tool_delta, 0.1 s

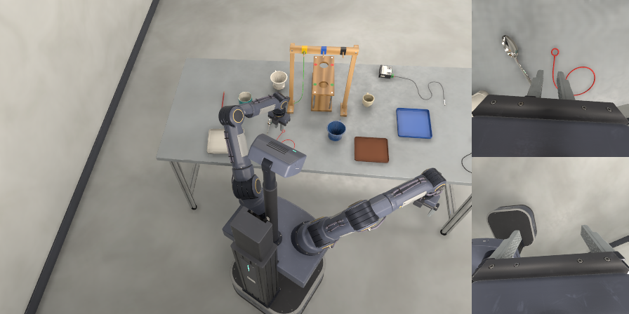R 589 1556 706, 0 100 0, 81 0 -59, 110. L 61 1733 1285, 0 100 2, 79 1 -62, 24. Base. Camera 1802, -8 84 54, 100 10 0

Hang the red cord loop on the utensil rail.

R500500500 L499501507499499501500 B500500500
